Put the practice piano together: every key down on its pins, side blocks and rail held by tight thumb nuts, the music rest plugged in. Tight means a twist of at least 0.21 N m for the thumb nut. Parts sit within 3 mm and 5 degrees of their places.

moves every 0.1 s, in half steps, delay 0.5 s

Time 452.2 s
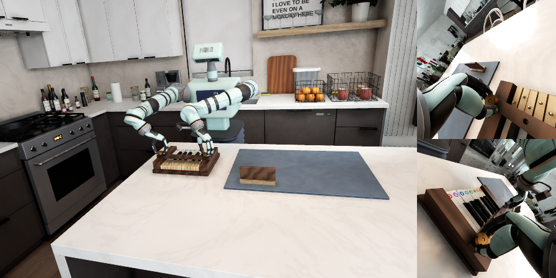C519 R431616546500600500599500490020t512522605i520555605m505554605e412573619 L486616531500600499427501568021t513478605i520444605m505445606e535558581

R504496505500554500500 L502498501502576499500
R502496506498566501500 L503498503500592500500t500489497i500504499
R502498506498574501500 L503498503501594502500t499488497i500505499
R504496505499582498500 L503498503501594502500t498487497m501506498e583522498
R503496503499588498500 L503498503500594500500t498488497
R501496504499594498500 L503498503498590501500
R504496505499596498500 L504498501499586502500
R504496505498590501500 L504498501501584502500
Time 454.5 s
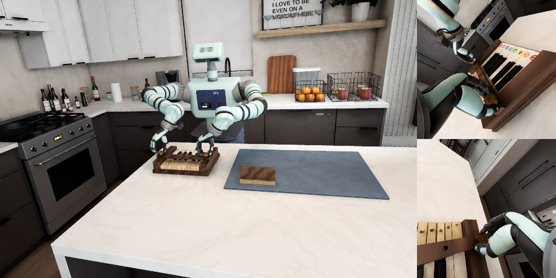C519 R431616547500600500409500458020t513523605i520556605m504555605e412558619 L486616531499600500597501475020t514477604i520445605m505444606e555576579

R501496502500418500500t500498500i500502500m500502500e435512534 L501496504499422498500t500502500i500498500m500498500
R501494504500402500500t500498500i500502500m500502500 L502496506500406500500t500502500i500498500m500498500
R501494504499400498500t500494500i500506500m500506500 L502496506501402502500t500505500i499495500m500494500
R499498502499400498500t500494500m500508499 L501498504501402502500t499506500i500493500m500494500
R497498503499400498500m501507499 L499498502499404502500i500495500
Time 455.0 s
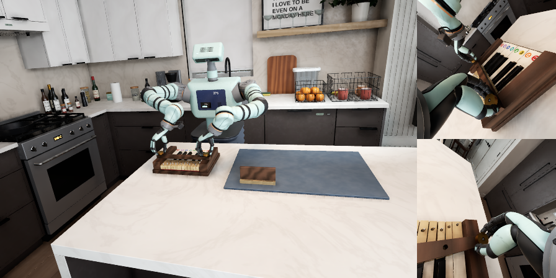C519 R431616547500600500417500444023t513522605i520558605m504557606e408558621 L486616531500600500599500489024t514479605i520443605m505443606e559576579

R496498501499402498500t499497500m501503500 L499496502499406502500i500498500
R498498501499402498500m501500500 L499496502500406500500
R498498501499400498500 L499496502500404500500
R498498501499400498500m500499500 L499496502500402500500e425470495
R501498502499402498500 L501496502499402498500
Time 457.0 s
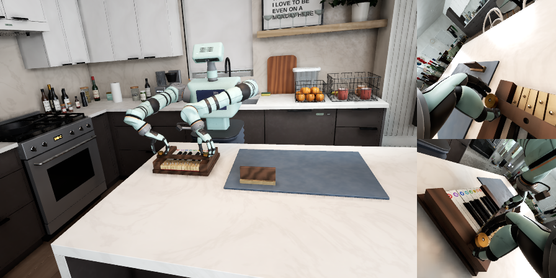C519 R431616546500600500599500490036t513515605i520564606m505564605e413573618 L486616531500600500427500568036t513485605i520436605m505436606e535557581

Rt500501500i500499500m500494500 Lt500501500i500505500m501505500
Rt500502499i500497499m500499499 Lt500498500i500501500m501500500
Rt500507498i499495498m500498498 Lt501493498i500503499m500502499
Rt501511497i499493498m500497498 Lt501487496i499504498m500503498
Lt501485496i499506498m499505498
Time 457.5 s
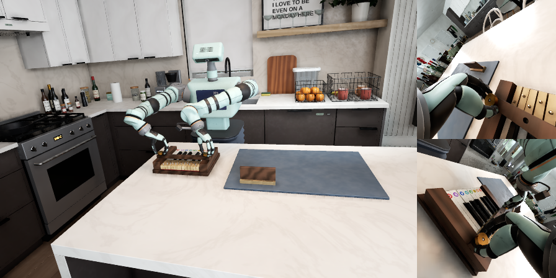C519 R431616546500600500599500490023t513521605i520556606m505556606e413573618 L486616531500600500427500568022t512479605i520443606m505444605e535557581

hold
hold
R504496505500526500500 L502496501500538500500
R504496505500552500500 L502496501500576500500
R502496508498566501500 L503496503500592500500
R502496506498574501500t503511498m500496499 L503496503500594500500
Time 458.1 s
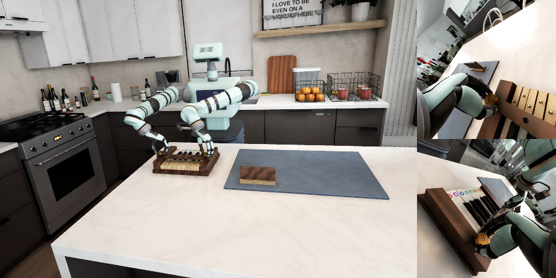C519 R431616546500600500599500490021t513522604i520556606m505555605e413573618 L486616531500600500427500568020t512478604i520444605m505445605e535557581

R503496503499580498500t504512497i499493498 L503496503501594502500
R503496503499586498500t504513497i499492498m500495498 L503496503501594502500e575522501
R502496506499594498500t504513497 L502496501499592502500
R504496505499598498500t505513497 L501496502499586502500
R504496505498592499500t505512497 L501496504501582502500
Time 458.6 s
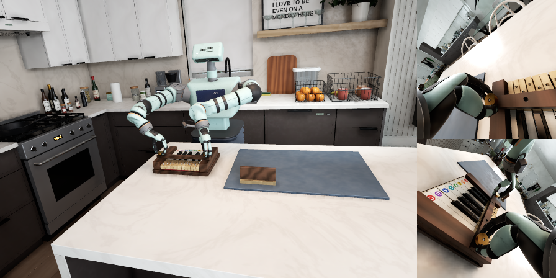C519 R431616546499600500584501446020t510522604i520555605m505555605e396575629 L487616531501600500481500598020t513477604i520444605m505446605e553560579

R504496505498584501500 L501496504501580502500
R503496503500584500500 L501496504501584502500t501489497i499508498m501505498
R505496503500586500500 L503496503500586500500
R504496505500590500500 L501496504498588501500
R503496503501596502500 L501496504500588500500
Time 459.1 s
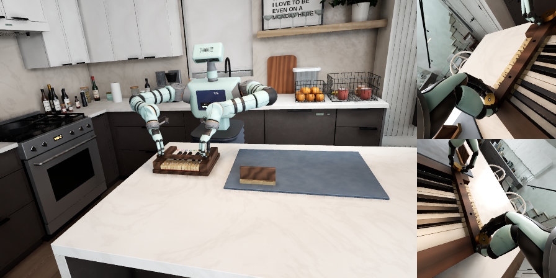C519 R431616547500600500514500401020t511523604i521555606m506556605e390566634 L487616531500600500560500580020t513477604i520443605m505445605e569566579

R505496503501598502500 L501496504500586500500
R505496503499592502500 L502496506501578502500
R505494503499558502500 L502496506499546502500
R503494503501522502500 L502496506498516501500
R503494503501504502500t506512497
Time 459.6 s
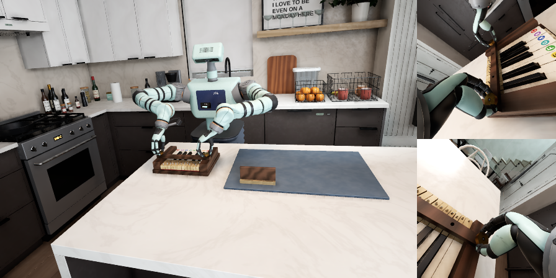C519 R431616547501600500436501423020t512523604i521555606m506555605e401560625 L487616531500600501599499512020t512476604i520443605m505445605e565574579

hold
Rt504509498i498493498m500496499 L502494506499498498500t502491498i499506499m500505499
R503494503500498500500t501503500i499498500m500499500 L502494506499496498500t501497500i500502500m500502500
R503494503500490500500t499500500i500501500m500501500 L500492506499490498500t500501500i500499500m500499500
R503494503500456500500t499499500m500501500 L501494504499456498500t500501500i500498500m500498500
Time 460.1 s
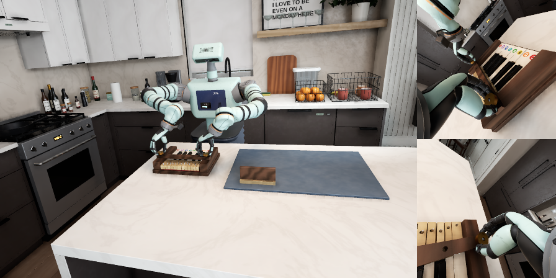C519 R431616547500600500409500458020t512523604i521555606m506555605e412558619 L486616531499600501597501474020t512477604i520444605m506445605e555576579

R501494504500420500500t500498500i500502500m500502500e437514533 L501494504499420498500t500501500i500498500m500498500
R501496504499402498500t500497500i500502500m500502500 L502494506498404501500t501502500i500497500m500497500
R501496502499400498500t500494499i500506499m500505499 L500496506499402502500t501505500i500494500m500494500
R499498502499400498500t500494500i500507499m500507499 L499498504499402502500t501506500i500494500m500493500
R499498502499400498500t501496500i500505500m500507500 L499498502501404502500i500496500
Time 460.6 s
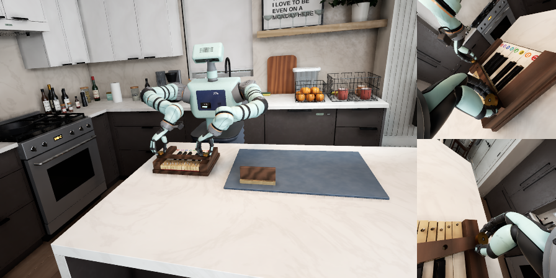C519 R431616547500600500417500445023t512522605i521557606m505557605e408559621 L486616531500600501599500489023t511479605i520443606m506443605e559575579

R498498501499402498500t501498500i499502500m500503500 L499498502500406500500m500498500
R498498501499404498500 L499496502498406501500
R498496501499402498500m500499500 L499496502498406501500e442470494
R501496502499400498500 L501496502499404498500
R501498502501402498500 L501496502499402498500
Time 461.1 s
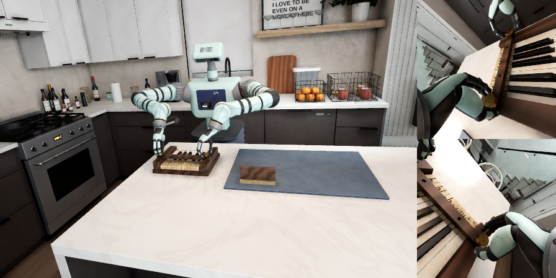C519 R432615547499600501495501400036t512516604i521564605m505564605e391565632 L486616532500600501570499572036t512484605i520436606m506436606e570566580

R501498502501404498500 L501496504499402498500
R502498501499412498500 L503496503499402498500
R504496501500426500500 L503496503499408498500
R506498505501450502500 L501498504499438498500
R507498508501474502500 L504498505499470498500
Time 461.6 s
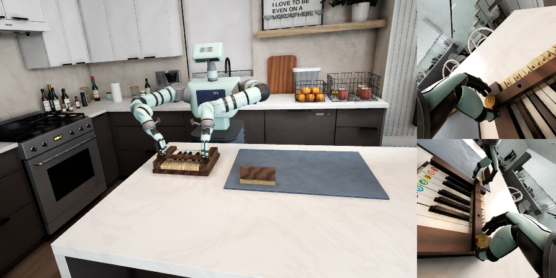C519 R431615547499600500577501436037t513515604i520564605m505565605e394574630 L486616531499600501486499599037t512485605i520436606m506435606e554558579

R506498507501490502500 L504498505499488498500
hold
R502496506
hold
hold
